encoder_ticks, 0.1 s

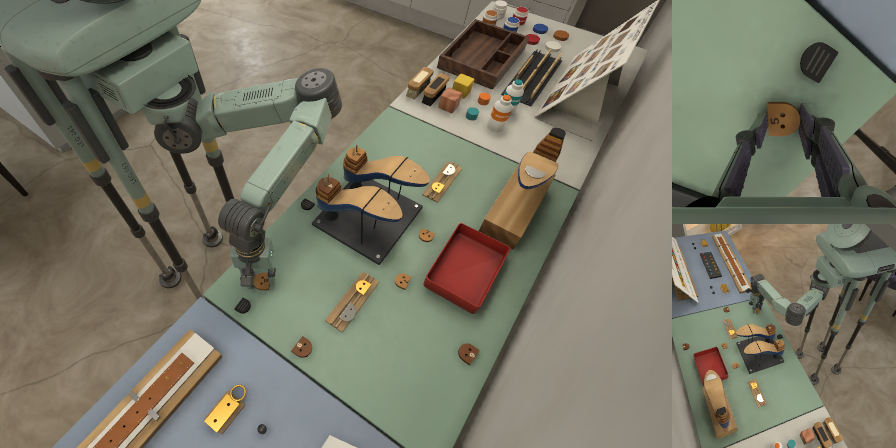R joints -41 104 90 126 79 82 -27, 583 -147 820, 0 1 -100, -84 -55 0, 40. Torso joints 606. Base. Camera 1014 -433 1732, -34 47 -82, 82 58 0
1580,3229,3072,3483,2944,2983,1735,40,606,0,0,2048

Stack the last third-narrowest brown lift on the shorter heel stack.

1570,3233,3064,3486,2936,2987,1741,32,606,0,0,2048
